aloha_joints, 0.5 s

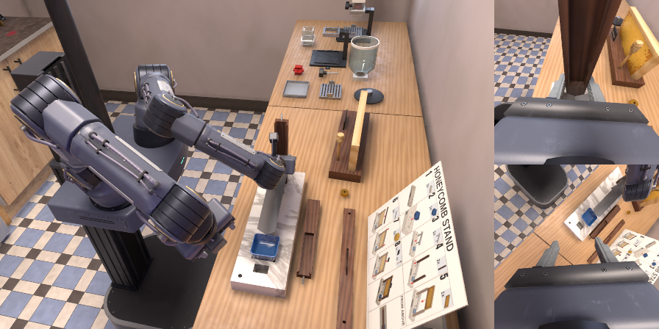R joints 25 22 -2 76 8 86 8, 451 -373 338, 0 47 -88, 58 72 39, 70. L joints -59 94 -61 70 -3 76 118, 502 112 154, -1 88 -48, 100 1 0, 40. Torso joints 577. Base. Camera 671 -834 981, -22 72 -66, 97 23 -6
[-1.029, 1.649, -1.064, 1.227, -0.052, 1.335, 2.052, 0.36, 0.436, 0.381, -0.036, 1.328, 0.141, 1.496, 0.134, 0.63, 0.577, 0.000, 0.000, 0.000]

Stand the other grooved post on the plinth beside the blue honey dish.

[-1.031, 1.649, -1.064, 1.230, -0.052, 1.333, 2.053, 0.53, 0.437, 0.379, -0.036, 1.329, 0.141, 1.497, 0.133, 0.63, 0.577, 0.000, 0.000, 0.000]
